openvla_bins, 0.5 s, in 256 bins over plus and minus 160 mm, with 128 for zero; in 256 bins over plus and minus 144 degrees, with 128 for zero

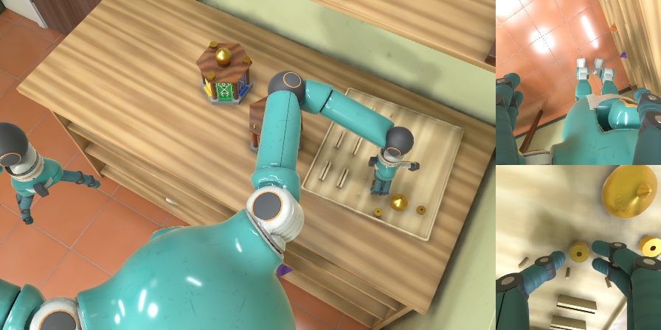R 374 47 1335, 3 45 89, -11 89 -44, 30, tips 0 -24 145, 12 23 146, -12 24 147. L -392 71 965, 3 45 89, 88 -43 19, 126, tips 0 75 145, 12 -74 147, -12 -74 147. Base. Camera 1257, -3 -45 -89

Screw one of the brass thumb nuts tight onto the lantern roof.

128 131 134 128 128 128 53 128 127 129 128 128 128 128 127 128 128 128 128 128 128 128 255 128 128 128 128 128 128 128 128 128 128 128 128
